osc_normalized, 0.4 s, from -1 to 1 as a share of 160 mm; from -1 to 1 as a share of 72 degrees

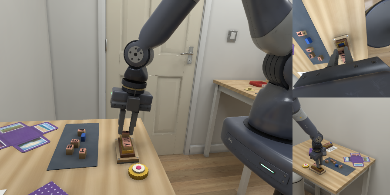R 444 -156 59, 13 -1 -99, -99 6 -13, 21. Camera 540 346 322, -28 -91 -30, -96 27 6

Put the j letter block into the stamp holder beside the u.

[-0.012, 0.008, -0.042, 0.003, 0.037, 0.000, 0.82]
